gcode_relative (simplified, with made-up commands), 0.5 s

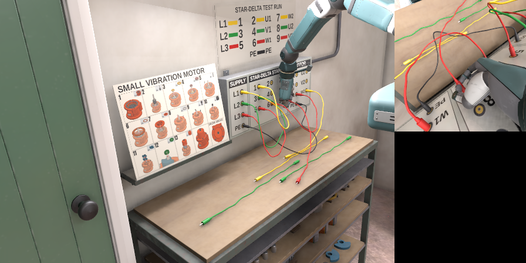R 653 -251 1063, 27 -63 -72, -7 74 -67, 1, tips 19 35 106, 19 57 107, 7 45 63. Camera -183 1025 1472, 72 -61 -33, -66 -74 -9

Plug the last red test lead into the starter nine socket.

G91 G1 X4.6 Y1.8 Z5.6 A-0.9 B-2.1 C1.8 S0.0
M100 (thumb) -0.1 2.9 -1.2
M100 (index) 0.0 -1.8 -1.3
